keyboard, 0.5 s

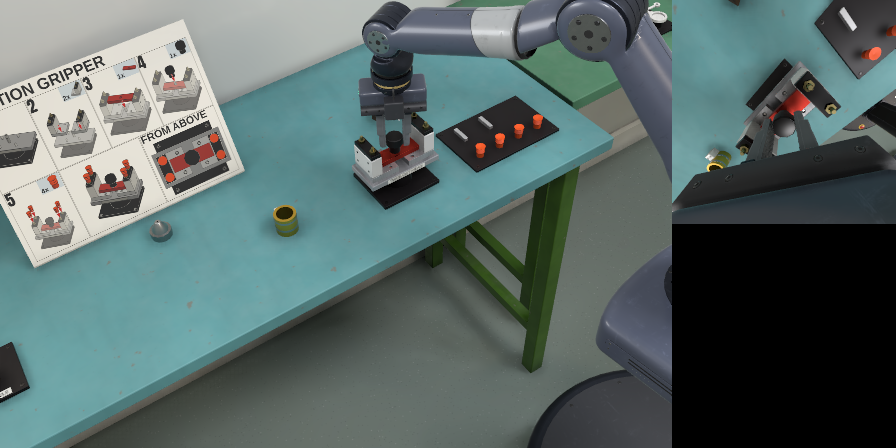R 24 928 1063, 0 100 0, 100 0 2, 30. Base. Camera 1030, -6 73 68, 100 9 0

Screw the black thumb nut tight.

> e60 x30
